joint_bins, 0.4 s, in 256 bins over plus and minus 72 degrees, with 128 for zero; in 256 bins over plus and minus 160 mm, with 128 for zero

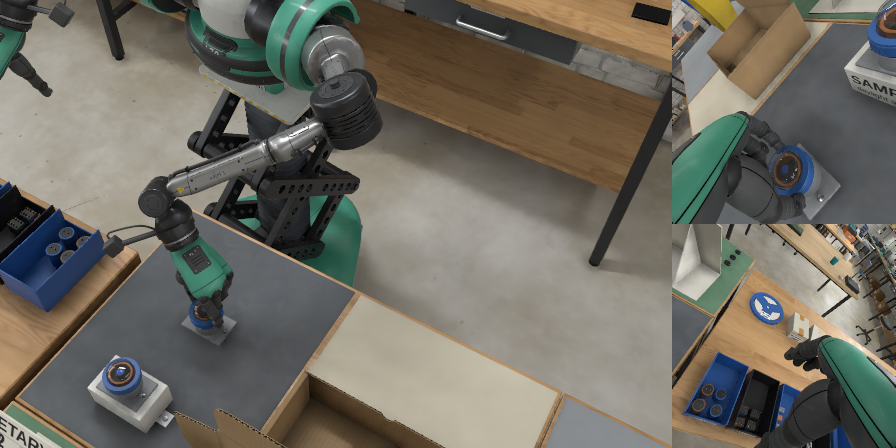R joints 117 11 -67 73 -113 102 -124, 560 15 1218, 0 0 -100, 100 0 0, 96, tips 15 -12 123, 21 106 124, 4 106 125, -13 107 122, -28 104 102. L joints -52 130 49 100 75 -91 126, 532 352 929, 1 1 -100, -17 -99 -1, 34, tips 14 -14 124, 15 -82 125, 6 -45 63, -10 -43 56, -22 -41 51. Torso joints 224. Base. Camera 914 952 2017, -48 -39 -78, -63 78 0

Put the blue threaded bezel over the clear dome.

128 128 128 128 128 128 128 255 128 128 128 128 128 128 128 128 128 128 128 128 128 128 128 135 116 123 141 114 144 99 51 128 127 128 128 131 128 128 128 128 128 128 128 128 128 128 128 128 128 128
